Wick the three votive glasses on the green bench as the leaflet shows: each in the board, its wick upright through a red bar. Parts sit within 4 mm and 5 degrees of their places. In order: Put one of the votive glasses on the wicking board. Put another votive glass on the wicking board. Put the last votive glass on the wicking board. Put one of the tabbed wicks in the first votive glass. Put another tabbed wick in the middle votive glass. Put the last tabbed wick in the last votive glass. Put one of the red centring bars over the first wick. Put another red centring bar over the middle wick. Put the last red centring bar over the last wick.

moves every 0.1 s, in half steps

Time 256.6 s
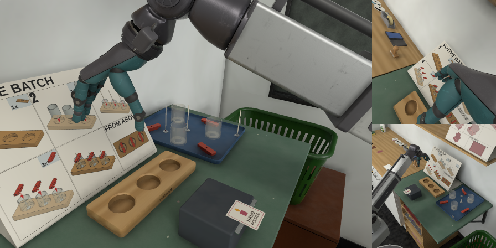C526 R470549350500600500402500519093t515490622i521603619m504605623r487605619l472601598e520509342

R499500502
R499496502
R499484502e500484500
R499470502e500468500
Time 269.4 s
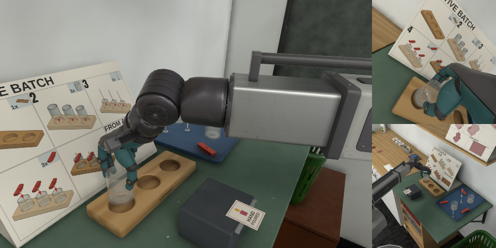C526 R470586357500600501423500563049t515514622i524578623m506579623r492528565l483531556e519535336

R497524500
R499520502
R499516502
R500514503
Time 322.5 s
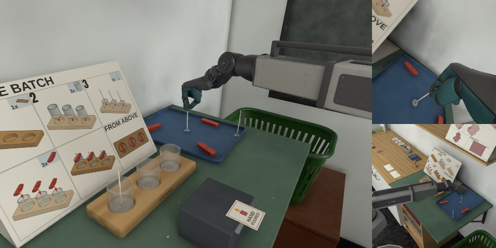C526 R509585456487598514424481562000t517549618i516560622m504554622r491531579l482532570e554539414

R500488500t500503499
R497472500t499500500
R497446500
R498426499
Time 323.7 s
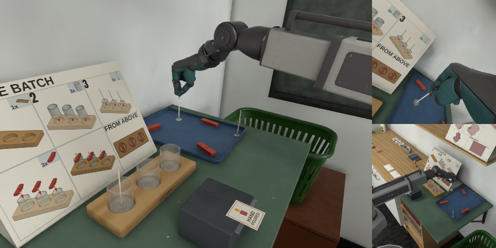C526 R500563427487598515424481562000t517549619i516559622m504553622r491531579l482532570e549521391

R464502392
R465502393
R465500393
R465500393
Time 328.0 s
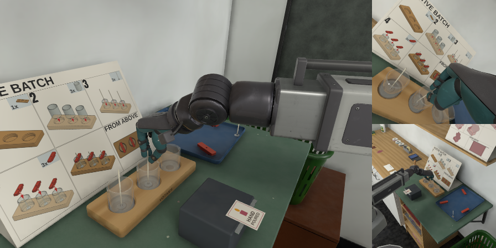C526 R484582374486598515424479562007t516535622i518558622m505555622r491531579l482532570e538537344

Rt498493500i501500500
Rt498494500i501501500m499497500
Rm499499500
Ri501501500
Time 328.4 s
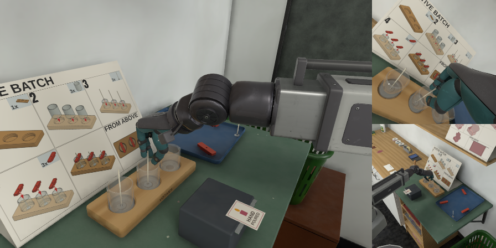C526 R484582374486598515424479562013t514528622i519559622m504552622r491531579l482532570e538537344

Rt500499500m500501500
Rt500499500i501500500
Ri501500500
R496496502
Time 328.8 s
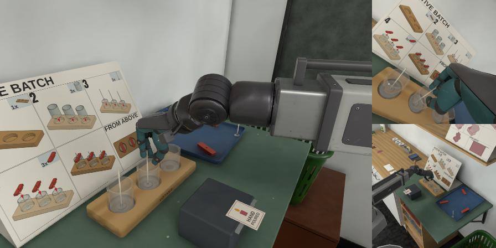C526 R484582374486598515424479562014t513527622i521559622m504553622r491531579l482532570e538537344

R495488504i501500500
R496476505i500499500
R498466503
R499468502
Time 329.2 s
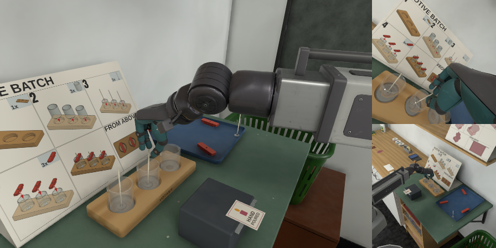C526 R483576374486598515424479562014t513527622i521558622m504553622r491531579l482532570e537534344

R499478502i500501500
R499490502
hold
hold
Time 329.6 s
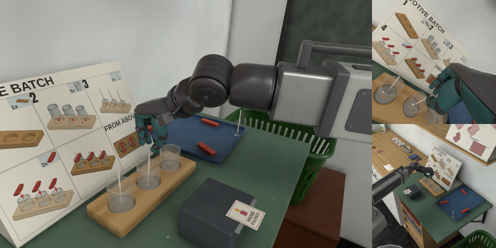C526 R483574374486598515424479562014t513527622i521559622m504553622r491531579l482532570e537531344

hold
hold
hold
hold
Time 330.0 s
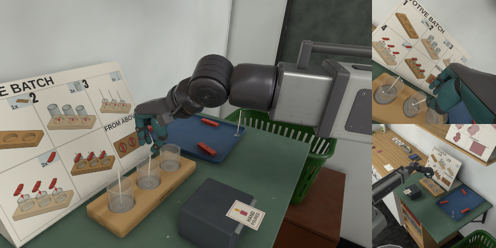C526 R483574374486598515424479562014t513527622i521559622m504553622r491531579l482532570e537531344

hold
R504496505500506500500t502505500i497500500m501489487
R512492514500514500500t502508500i496500500m502483465
R529490534500520500500t501508500i496500500
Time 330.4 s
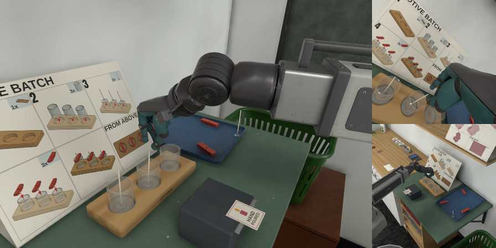C526 R485573376487598516429479567001t515533622i518559622m505538599r491531579l482532570e538530344

R548490556498524499500t500504499i498497499r500500499
R564492571498524499500t501508497i501492498m501499493r500499497l501500498
R571494579500524500500t500502500i500501500m500500498r500500499l501500500
R573498580501522498500t500500501
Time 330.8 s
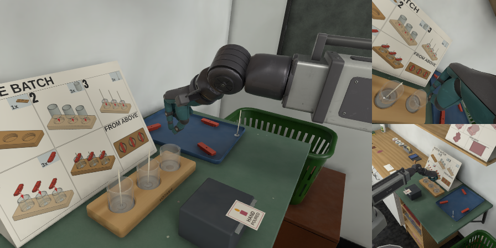C526 R499571391489598517442480579000t515538621i517556621m506536586r491531578l482532570e545529352

R571500579501520498500
R566500575501520498500
R564500571500522497500
R566500572500526497500
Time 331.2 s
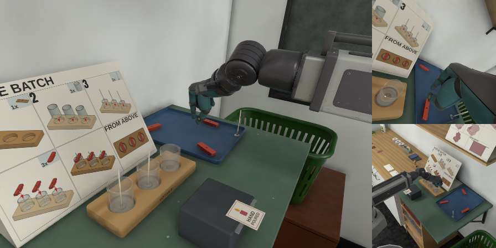C526 R514571407493598518454481587000t515537622i516559622m506536586r491531578l482532570e554528362

R569500577501530498500
R571502581501530498500
R571502581501528498500
R573502580501524498500
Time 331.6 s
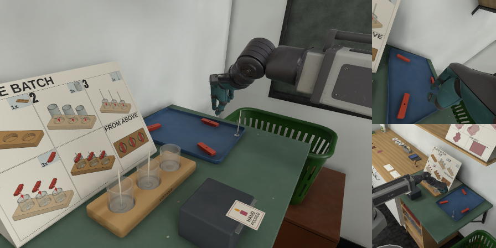C526 R528571422496598519472481594000t515537622i516559622m506536586r491531578l482532570e561528372

R573502580500522497500
R573502583500522497500
R571504581501522498500
R566508575501524498500
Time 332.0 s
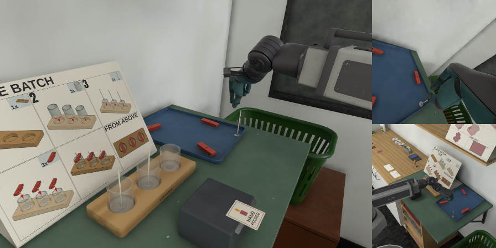C526 R546572442500598518489482598000t515537622i516559622m506536586r491531578l482532570e568528386

R556510565501526498500
R536512542501522498500
R517512520501516498500
R504506508501510498500
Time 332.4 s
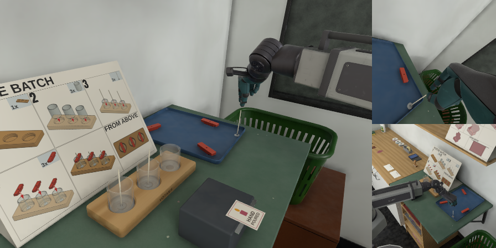C526 R553574450503598518503482598000t515537622i516559622m506536586r491531578l482532570e570530393

hold
hold
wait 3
R496502499
hold
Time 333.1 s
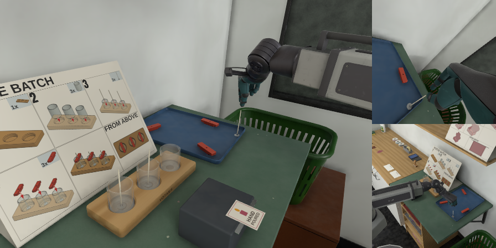C526 R553574450504598519504481598000t515537622i516559622m506536586r491531578l482532570e570531393

hold
R498500499
hold
Rt499494500m500496502
Rt499490500m500501506
Rm500502508
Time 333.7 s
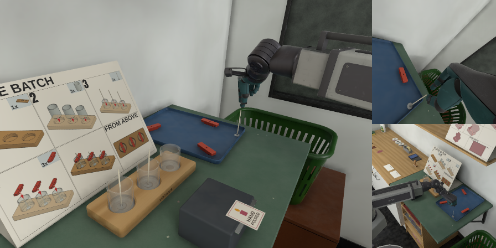C526 R553574450504598519504481598003t514530622i516559622m506535590r491531578l482532570e570531393

Rm500504509
Rm500502507
Rm499502506
Rm499502506
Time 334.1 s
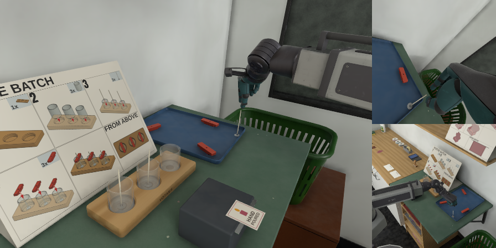C526 R553574450504598519504481598007t514527622i516559622m505539600r491531578l482532570e570531393

Rm500502506
Rm500502506
Rm500503506
Rm500503505
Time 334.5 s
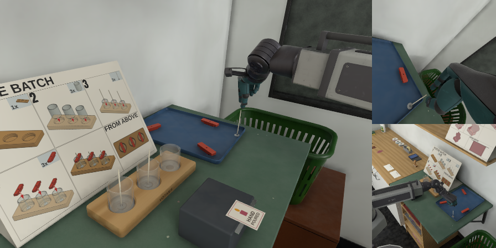C526 R553574450504598519504481598009t514527622i516559622m505542608r491531578l482532570e570531393

Rm499503505
Rm499503505
Rm499503505
Rm500504505
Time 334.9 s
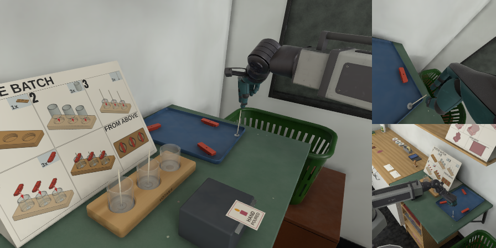C526 R553574450504598519504481598011t514527622i516559622m504546614r491531578l482532570e570531393

Rm500504505
Rm500504504
Rm500504504
Rm500504504
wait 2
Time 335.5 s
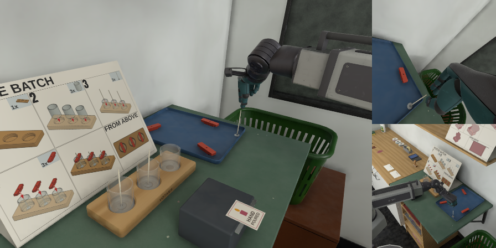C526 R553574450504598519504481598014t514527622i516559622m504552621r491531578l482532570e570531393

R496508502
R496516505m500501500
R495526506
R495534506
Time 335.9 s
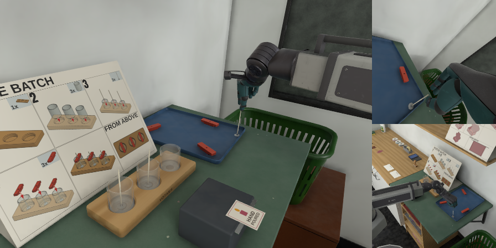C526 R553578450504598519504481598015t514527622i516559622m504553621r491531578l482532570e569533394

R498534503
R497530500
R498522496
R498514496
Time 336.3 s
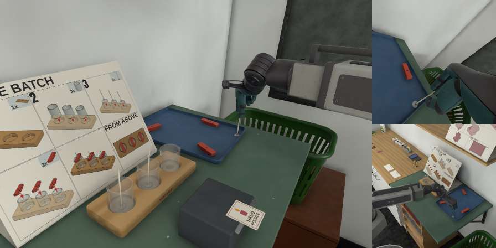C526 R553584450504598519504481598015t514527622i516559622m504553621r491531578l482532570e569538394

R498508496
hold
hold
hold
Rt500505501
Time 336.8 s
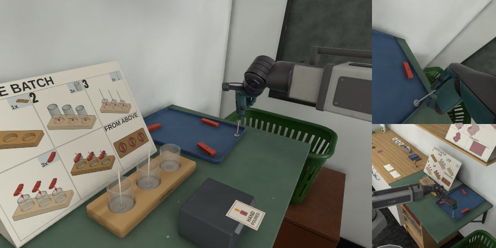C526 R553585450504598519504481598015t514527622i516559622m504553621r491531578l482532570e569539394

Rt500507500
Rt501508499
Rt501510498
Rt502509498
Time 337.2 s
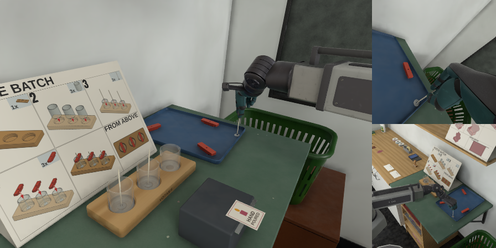C526 R553585450504598519504481598004t515537621i516559622m504553621r491531578l482532570e569539394

Rt501508498
Rt502508498
Rt501507499
hold
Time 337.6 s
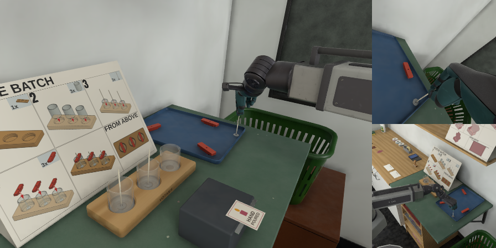C526 R553585450504598519504481598000t517546620i516560622m504553621r491531578l482532570e569539394

Rt500504499
Rt500504498
Rt500504497
R497498500
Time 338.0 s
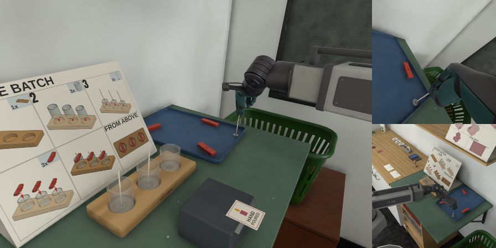C526 R553585450504598519504481598000t517548618i516560622m504554622r491531578l482532570e569539394

R497488500m500498500
R498472499t499501499
R500450500t499500500
R497430500500502500500
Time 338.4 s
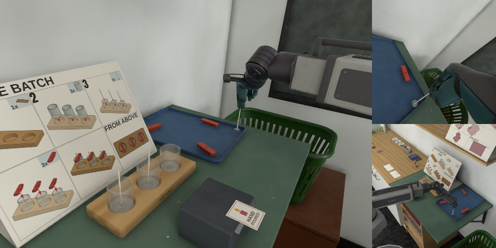C526 R553577450504598518504481598000t517548618i516560622m504553622r491531578l482532570e569534394

R494420498498506499500
R489424492498506499500
R472448474500506500500
R451474455501508498500
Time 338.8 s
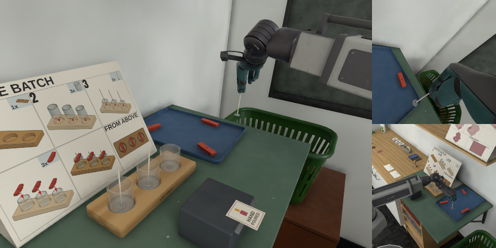C526 R549563446504598518509482598000t517547618i516560622m504553622r491531578l482532570e566522392

R431490438501508498500
R423498429500508500500
R420502427500508500500
R418502426500510500500
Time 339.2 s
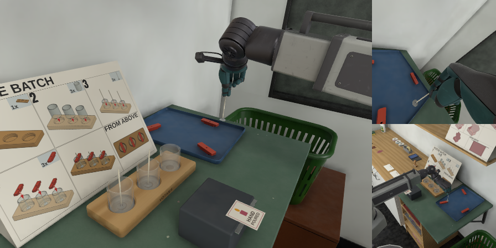C526 R533562431506598519515481597000t517547618i516560622m504553622r491531578l482532570e551521380

R417502425497510500500
R418500426497510500500
R419500424498508499500
R419502424500508500500
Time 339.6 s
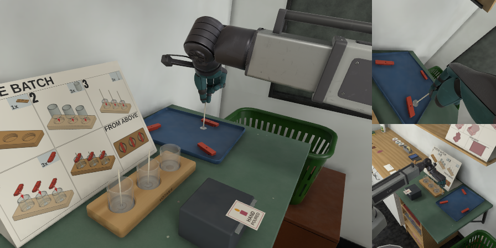C526 R516562414508598518521481596000t517547618i516560622m504553622r491531578l482532570e534521368

R420502427499508502500
R420502427497508500500
R425502431498506499500
R431502438498506499500
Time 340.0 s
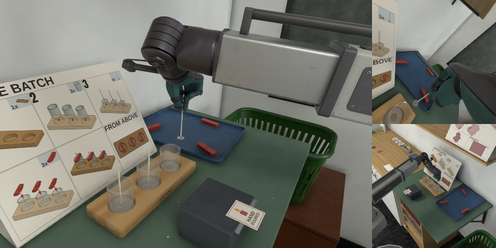C526 R500563399509598518527481594000t517547618i516560622m504553622r491531578l482532570e517521355

R450506457
R471508476499502502500
R487506490
hold
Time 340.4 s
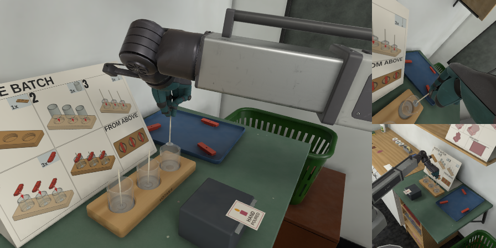C526 R494564393508598517529481594000t517547618i516560622m504553622r491531578l482532570e509522350

hold
hold
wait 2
R500500503
hold
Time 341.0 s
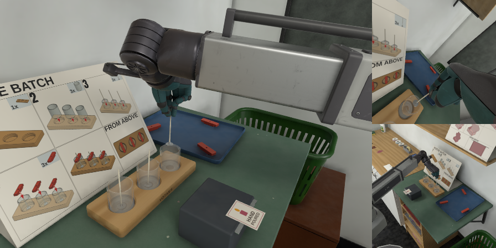C526 R494564394508598517528481594000t517547618i516560622m504553622r491531578l482532570e509521350

hold
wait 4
R500510500
R500524500501500498500
R500538500504500498500
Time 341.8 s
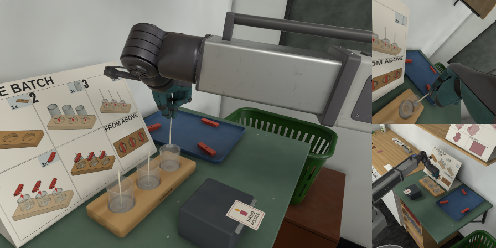C526 R494566394509598517528481594000t517547618i516560622m504553622r491531578l482532570e509524350

R498550499504500498500
R498554499504500498500
R500552500504500498500
R500542500504500498500
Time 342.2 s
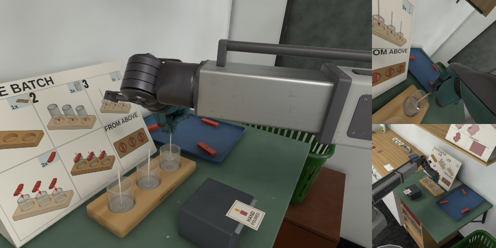C526 R494577393510597521528477593000t517547618i516560622m504553622r491531578l482532570e509534349

R498530499
R497522500
R499516502
hold
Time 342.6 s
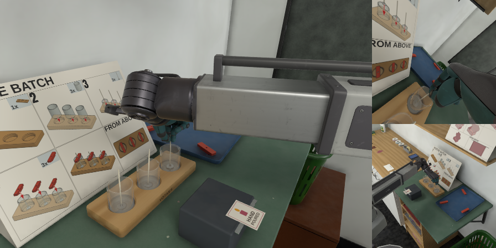C526 R494582393511597522528476593000t517547618i516560622m504553622r491531578l482532570e509539348

R500502500
hold
hold
Rt499500500m500501500
Rt499494503i500506501m500504501
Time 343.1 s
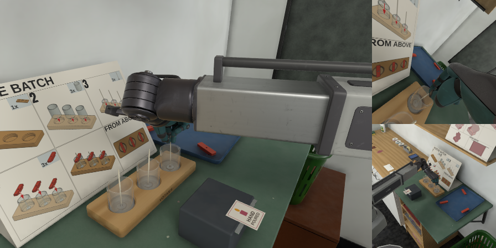C526 R494582393511597521528476593000t517547618i516560622m504553622r491531578l482532570e509539348

Rt498478507i500520502m500517504
Rt498458505i502529500m500529504
Rt500454501i506534497m501538501
Rt500464497i504524496m501533498
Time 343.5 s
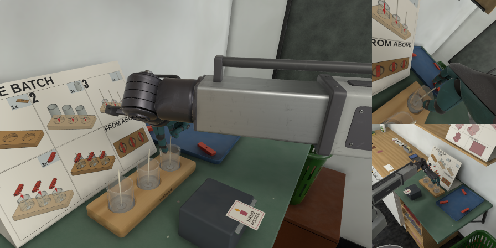C526 R494582393511597521528476593061t515510625i519589623m504582626r491531578l482532570e509539348

Ri505515497m502523497
Rt501492498
Rt500497499
R499498502t500501500i501498501m501499500
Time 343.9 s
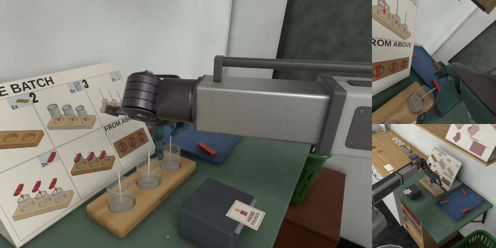C526 R494582393511597521528476593093t516490622i523603619m506605623r491531578l482532570e509539348

R499486502t499505500i500494502m500495500
R499474502t500508500i500492502m500492499
R500466503t500510500i500491502m500490499
R502466504499502502500t500511500i500491502m500490500
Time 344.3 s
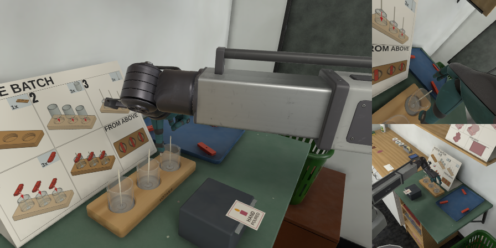C526 R494578393511597521528476593083t515498622i524595621m506597623r491531578l482532570e509535348

R510466513498508503500t500511500i500492501m500489500
R524466525498516503500t500511500i500491501m500489500
R547478548494522505500t500509500i500490500m500489500
R567492568492528507500t500507500i500490500m500489500
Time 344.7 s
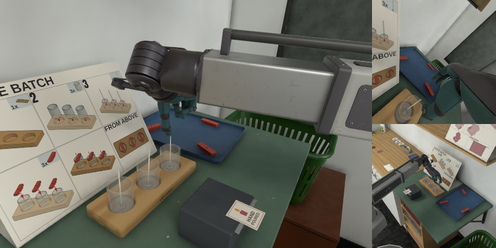C526 R500571399510598518538480590057t515511622i524583623m506583623r491531578l482532570e511528355

R577500578491532508500t500505500i500490500m500489500
R578500579491534508500t500505500i500495500m500495500
R576502575491534508500t500506500i500495500m500496500
R567508568492532507500t500504500i500499500m500499500
